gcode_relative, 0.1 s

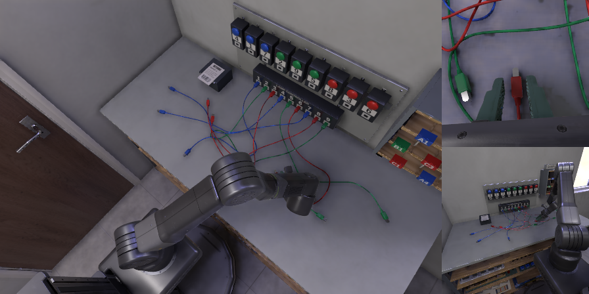R 588 -161 34, 35 61 -71, 86 -50 -1, 26. Base. Camera 229 -345 1145, 25 37 -90, 66 -74 -12

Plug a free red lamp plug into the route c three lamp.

G91 G1 X0.4 Y0.6 Z-5.0
